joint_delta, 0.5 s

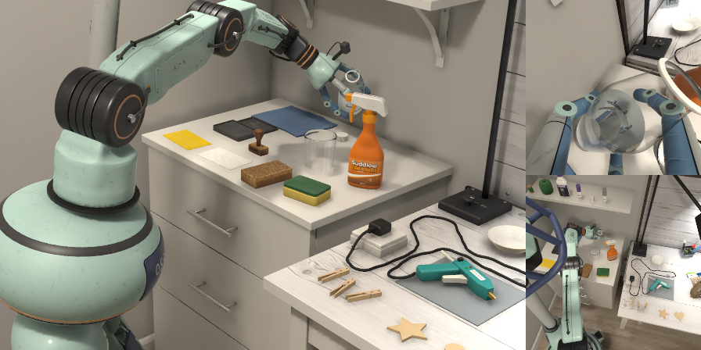R joints -67 72 36 115 -62 55, 452 648 162, 79 -1 -61, -47 -65 -59, 66, tips 0 -29 152, 34 22 150, -43 32 150. Torso joints 282. Camera 348 -1417 870, -6 91 -41, 100 7 2

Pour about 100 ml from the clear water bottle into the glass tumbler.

R506451542619545604484t500524492i495490500m505487500
